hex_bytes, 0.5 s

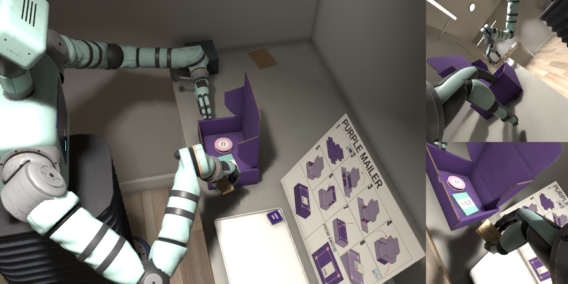R 29 999 723, 0 100 0, 84 0 55, 31, tips 13 18 104, 17 61 105, 3 61 105. L -30 1055 1047, 14 83 -54, -20 56 80, 81, tips 13 10 103, 18 -85 105, 3 -90 105. Base. Camera 1956, 0 75 66, 100 0 0

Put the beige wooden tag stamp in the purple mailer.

C6FA6B86680E8088E1CCB8008008008008008008008008007FE8067FF800800800219800800800800800800800800800800800800
